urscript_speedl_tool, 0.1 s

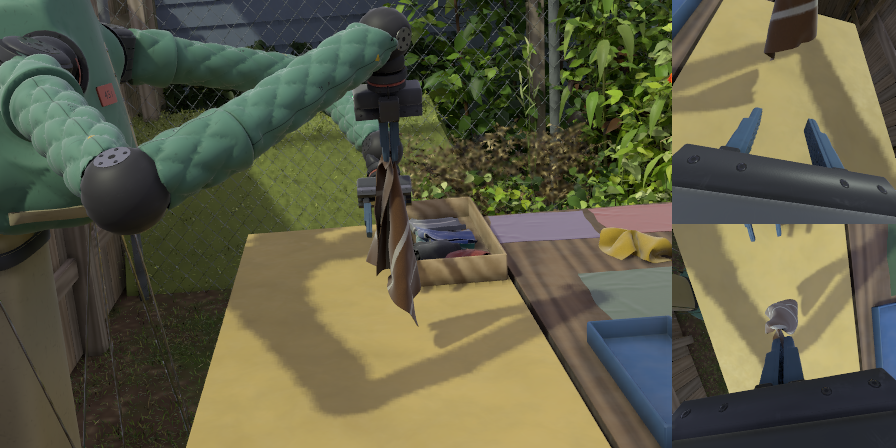R 69 308 1528, 0 97 24, 100 -1 2, 3. L 62 513 1768, -5 63 -78, -100 0 6, 56. Base. Camera 679, -2 27 96, 100 8 0

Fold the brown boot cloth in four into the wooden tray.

speedl(in_tool([0.035, -0.061, -0.041, -0.06, 0.08, 0.20]), a=5) # right
rq_move(253) # right
speedl(in_tool([0.001, 0.017, -0.012, 0.07, 0.15, 0.00]), a=5) # left
rq_move(126) # left
set_base([0.000, 0.000, 0.00])
